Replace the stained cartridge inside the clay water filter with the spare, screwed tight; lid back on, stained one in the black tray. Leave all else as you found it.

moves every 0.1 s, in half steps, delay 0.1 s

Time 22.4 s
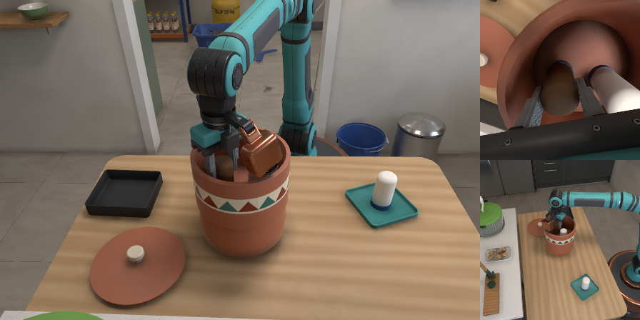C537 R486625407500600500570500571047

R502492504502366500500
R502492504502366500500
R502492502502364500500
R502492502502364500500
R502490502502366500500
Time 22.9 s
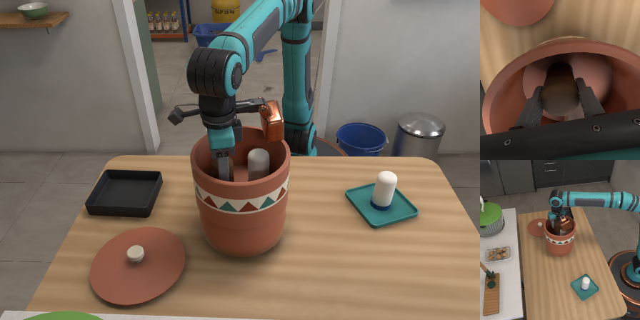C537 R486625407500600499474500597047

R502490502502390500500
R502492504502434500500
hold
hold
hold
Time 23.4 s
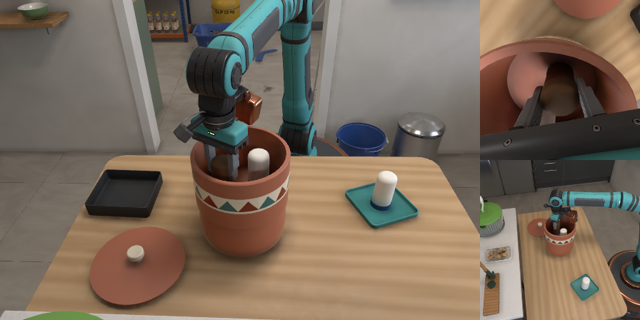C537 R486625407500600500417500556047

R502492502502500500511
hold
R502494502
hold
R502498502500508500500
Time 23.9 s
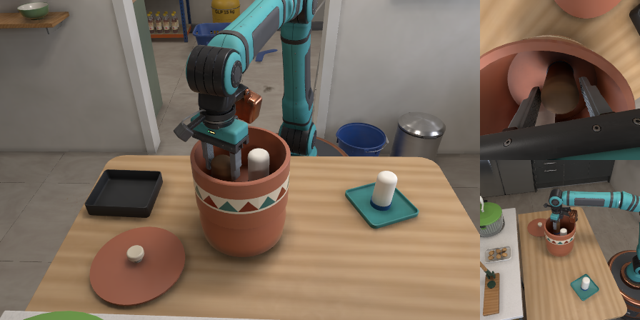C537 R486624407500600500417500556058

R502498502500548500500
R502498502500592500500
R500498502500624502500
R500498502500632502500
R502498502500634500500
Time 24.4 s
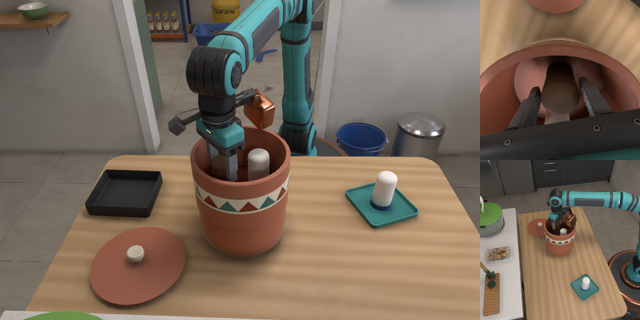C537 R486625407500600501450500587058

R502498504498634500500
R502496504498634500500
R502496504500634500500
R502498502500634500500
R502498502500634500500
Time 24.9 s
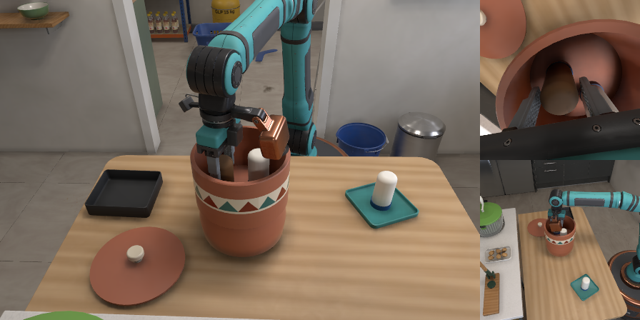C537 R486624407500600500549500587058

R502498502500634502500
R502496502500634502500
R502498502500636502500
R502498502498636500500
R502498504498634500500
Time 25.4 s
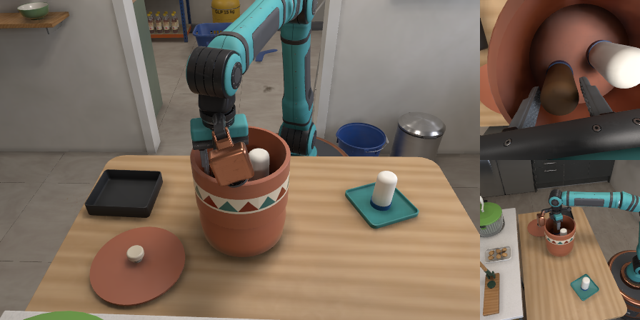C537 R486625407500600501600500501058

R500496502500634502500
R502498502502634502500
R502498502500634502500
R502498502500634500500
R502496504500634500500
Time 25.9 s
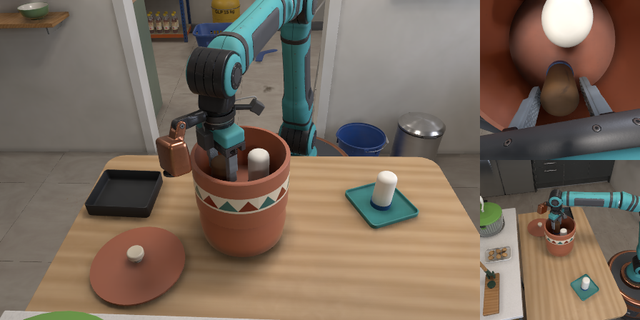C537 R486625407500600500551500414058

R502498502500634500500
R502498502500634502500
R502498502500634502500
R502498502502634500500
R502498502502634500500
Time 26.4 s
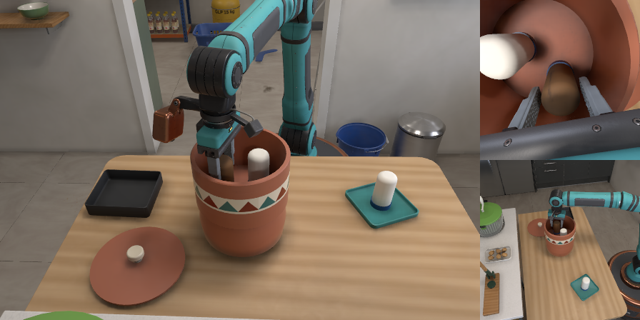C537 R486625407500600500452500412058

R500498502500634500500
R500496502500636500500
R502496502500628500500
R502498502500588500500
R502498502500544500500
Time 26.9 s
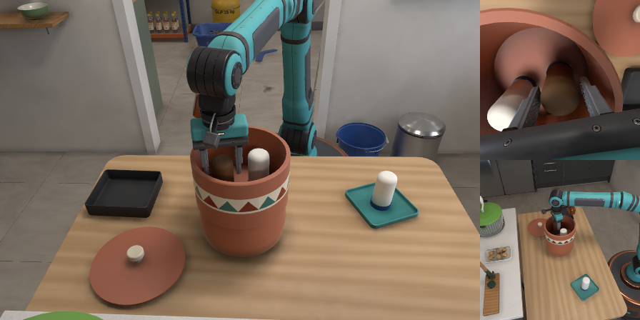C537 R486625407500600500400500497058

hold
R502496502500500500460
R502498502500498500460
R502498502500498500460
R502498502500500500490
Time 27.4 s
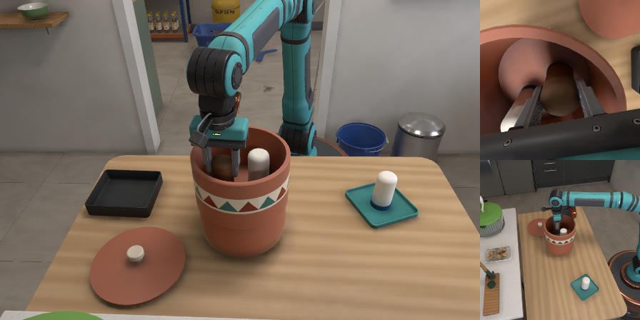C537 R486625407500600500401500516047

R502498502500492500490
R502498502500454500490
R502496502500410500500
R502496502500376500500
R502496502500368500500
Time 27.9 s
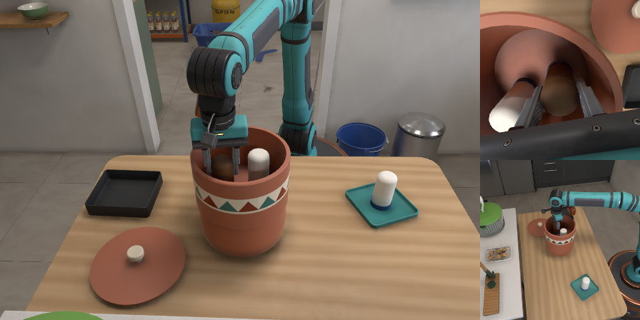C537 R486625407500600500402500482047

R502496502500366500500
R502496502500366500500
R502496502500364500500
R502496502500366500500
R502496502500366500500
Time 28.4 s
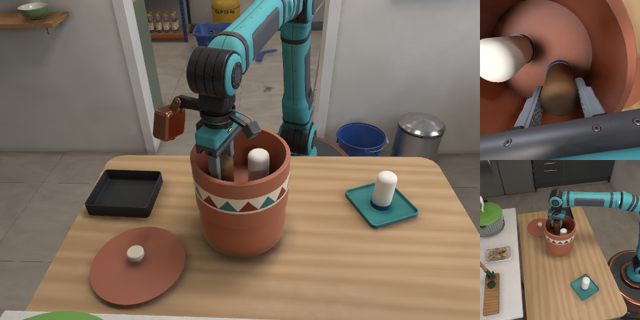C537 R486625407500600500466500406047

R502494502500366500500
R502494504500366500500
R502494504500366500500
R502494504500366500500
R502494504500364500500
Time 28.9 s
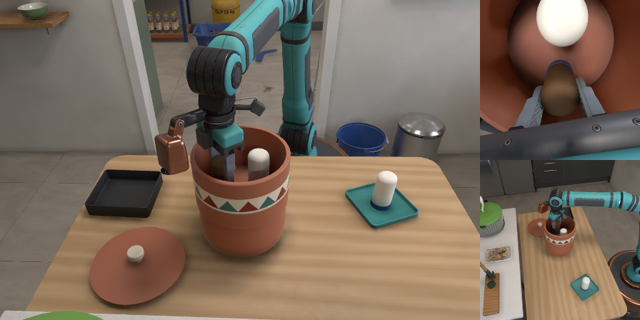C537 R486625407500600500564500423047

R502494504500364500500
R502494504500366500500
R502494504500366500500
R502494504500366500500
R502494504500366500500
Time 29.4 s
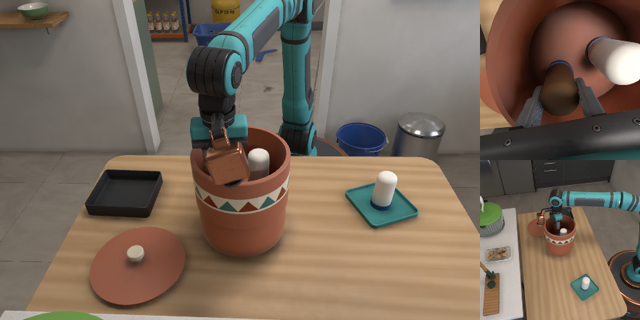C537 R486625407500600500599500517047

R502492504500366500500
R502492504500366500500
R502492504500364500500
R502492504500366500500
R502492504500366500500
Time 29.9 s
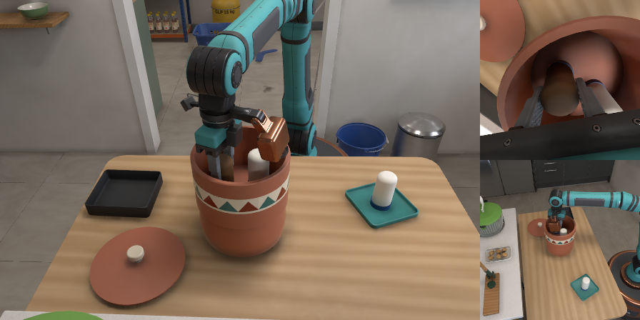C537 R486625407500600500535500594047

R502492502500366500500
R502492502500364500500
R502492502500366500500
R502492502500374500500
R502492502500412500500
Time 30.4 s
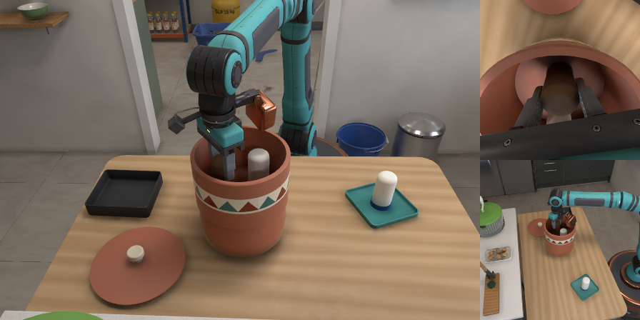C537 R486624407500600500437500578047

R502492502500456500500
R502492502500488500500
hold
hold
R502492502500500500511
hold
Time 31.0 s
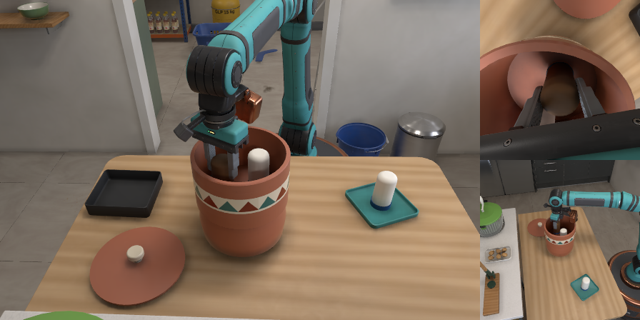C537 R486624407500600500418500557047

hold
hold
R500498502500508500500
R502498504500546500500
R502498504500590500500
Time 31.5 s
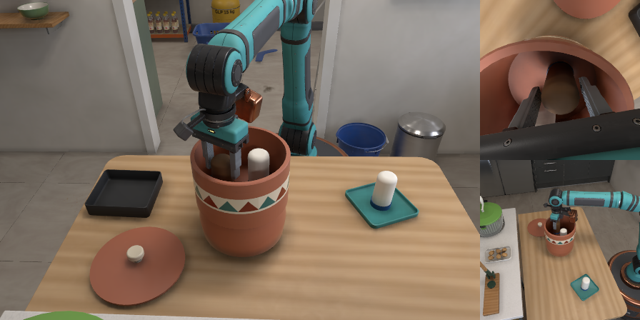C537 R486624407500600500418500557058

R502500502500622500500
R502500502500632500500
R502500502500634500500
R502498502500634500500
R502498502500634500500
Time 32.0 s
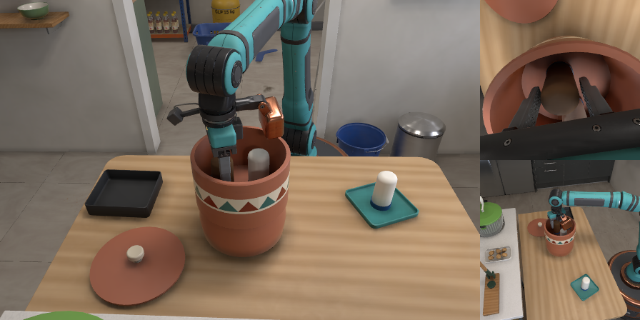C537 R486624407500600501488499599058

R500500502500626500500
R500498504498588500500
hold
R502496504
R502498502500500500460
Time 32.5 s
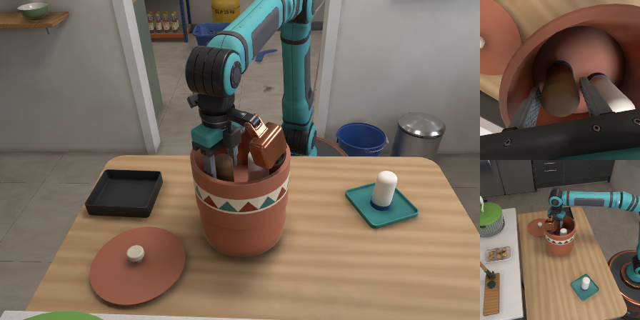C537 R486624407501600500563500577058

R502498500500500500460
R502498502500500500460
R502498502500500502490
R502496502500492500490
R502496502500454500490
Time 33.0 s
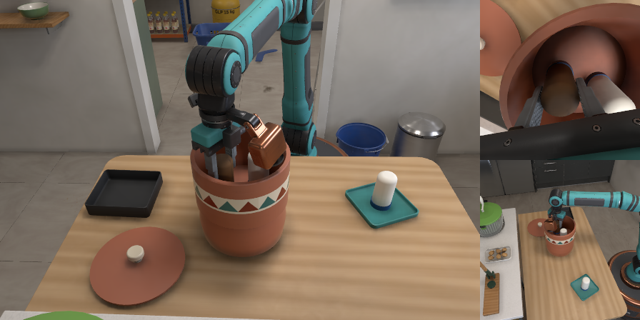C537 R486624407500600500564500577047

R502496502500410500500
R502494502500378500500
R502494502500368500500
R502492502500366500500
R504492502500366500500
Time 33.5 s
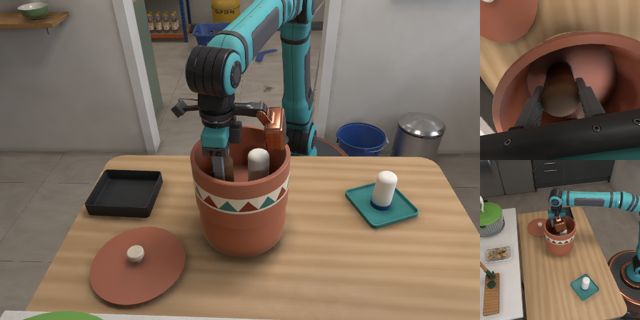C537 R486624407500600500504500600047

R504492502500366500500
R504492504500374500500
R502492504500412500500
hold
R502494502
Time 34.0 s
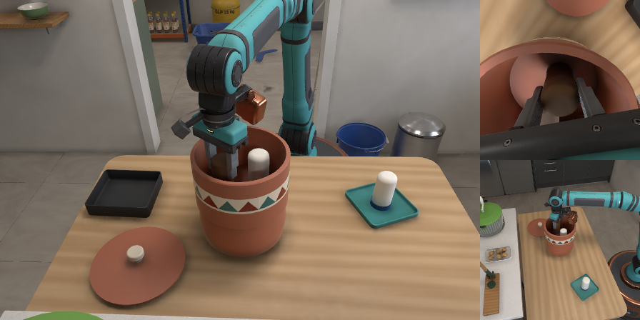C537 R486624407500600500420500561047

hold
hold
R502466502
R502432504
R502394504
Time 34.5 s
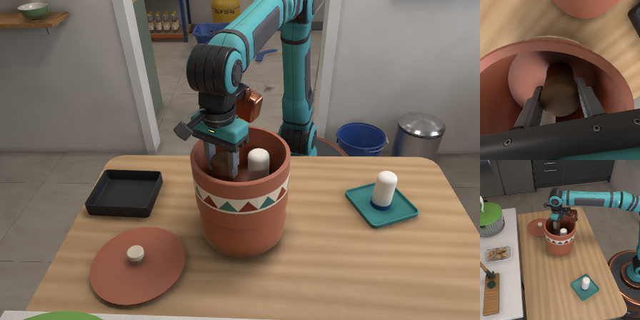C537 R486623407500600501418500557047

R498376504
R488370507498502500500
R473376516498508500500
R449402527500520500500
R453440527500520500500
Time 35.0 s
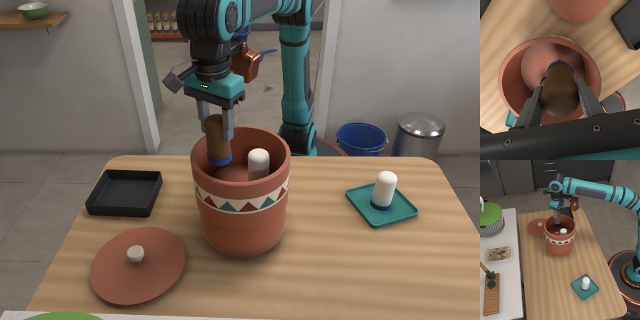C537 R484597408500600500419500558047

R471474518500514500500
hold
hold
hold
hold
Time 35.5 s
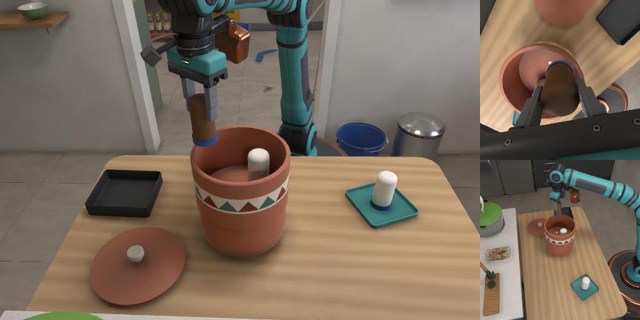C537 R478590411500600500424500565047

R477498515500506500500
R450502529500512500500
R416508545500522500500
R401516554500530500500
R395526556500536502500
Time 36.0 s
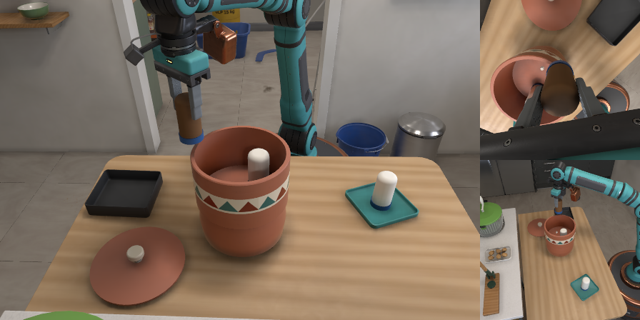C537 R468592416501600500430500572047

R395536556500538502500
R401546554500538502500
R405558551500538500500
R411568549500538500500
R416578545500536500500
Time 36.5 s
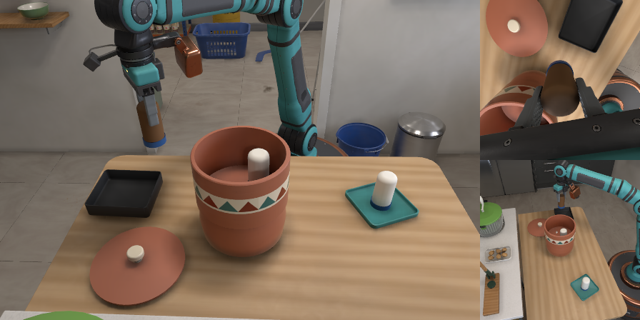C537 R445602427501600500454500589047

R424586542500534502500
R430592538500534502500
R434596536500532502500
R436598536500530500500
R438598536500526500500
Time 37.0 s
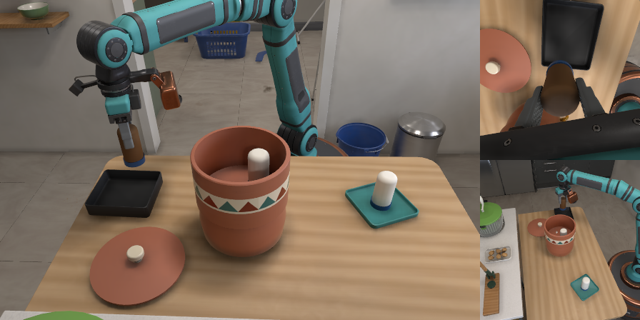C537 R428623435500600500479500598047

R444594533500522500500
R459580524500514500500
R479560515500508500500
R492532506
R500512504
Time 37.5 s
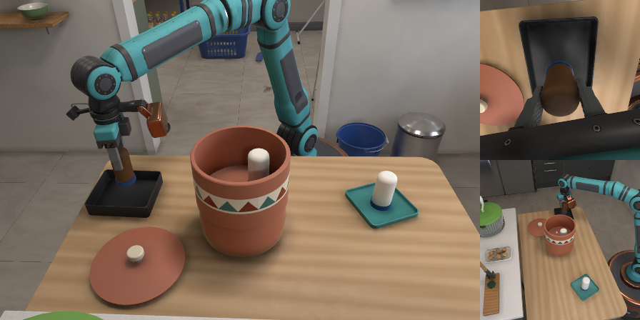C537 R417642440500600500492500600047

hold
R502496502
hold
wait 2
R502518502
R502540502
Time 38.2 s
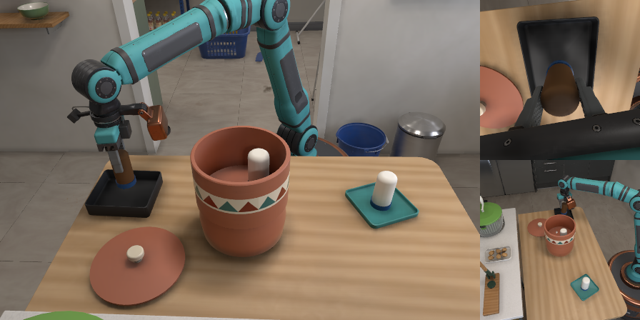C537 R417643440500600500492500600047

R500558502
R500560502
R502548502
R502534502
R502514502
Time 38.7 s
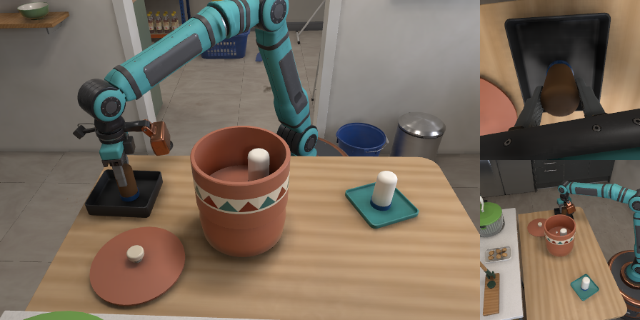C537 R417656440500600500492500600047

R502504504
hold
hold
R502500502500500500519
hold
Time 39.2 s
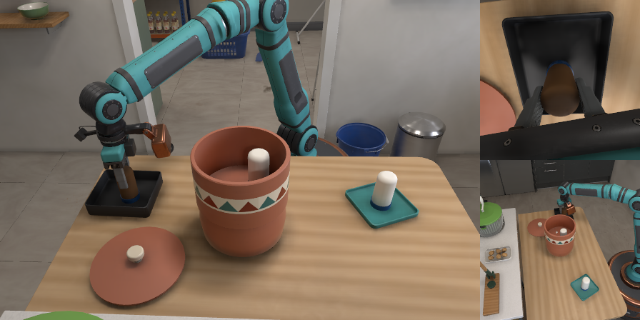C537 R417657440500600500492500600047

hold
hold
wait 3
R500466502
R504430502
R514390499496498504500
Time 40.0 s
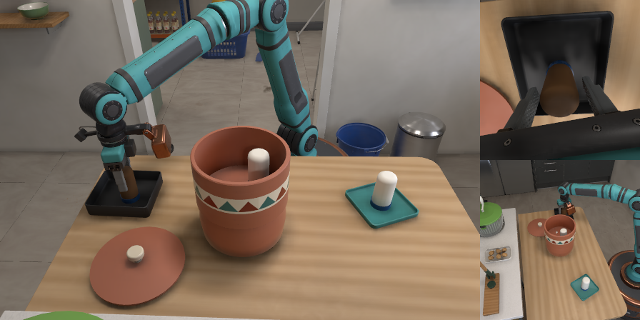C537 R417656440500600500492500600066

R530370496493496510500
R546362493483494519500
R558362491473492526500
R571372488468490530500
R585380485466488532500
